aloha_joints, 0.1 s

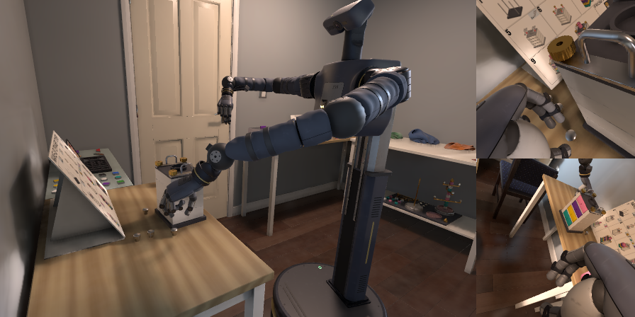R joints 75 90 -74 98 124 -74 -67, 420 -431 267, 0 0 -100, 34 94 0, 29, tips 15 25 124, 24 69 125, 6 69 125, -10 40 66, -22 40 59. L joints 75 33 -100 62 73 -28 39, 710 183 81, 3 -23 -97, -99 11 -5, 28, tips 15 -25 124, 24 -68 125, 6 -68 125, -10 -40 66, -22 -39 59. Torso joints 757. Base. Camera 744 903 437, -27 -93 -26, -96 27 3
[1.306, 0.570, -1.744, 1.088, 1.268, -0.480, 0.688, 0.29, 0.015, -0.025, 0.124, 0.024, -0.068, 0.125, 0.006, -0.068, 0.125, -0.010, -0.040, 0.066, -0.022, -0.039, 0.059, 1.311, 1.577, -1.298, 1.708, 2.166, -1.298, -1.172, 0.31, 0.015, 0.025, 0.124, 0.024, 0.069, 0.125, 0.006, 0.069, 0.125, -0.010, 0.040, 0.066, -0.022, 0.040, 0.059, 0.757, 0.000, 0.000, 0.000]

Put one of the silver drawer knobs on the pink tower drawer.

[1.263, 0.493, -1.644, 0.894, 1.528, -0.538, 0.347, 0.29, 0.015, -0.025, 0.124, 0.024, -0.068, 0.125, 0.006, -0.068, 0.125, -0.010, -0.040, 0.066, -0.021, -0.039, 0.059, 1.312, 1.578, -1.297, 1.709, 2.167, -1.300, -1.171, 0.30, 0.015, 0.025, 0.124, 0.024, 0.069, 0.125, 0.006, 0.069, 0.125, -0.010, 0.040, 0.066, -0.021, 0.040, 0.059, 0.757, 0.000, 0.000, 0.000]
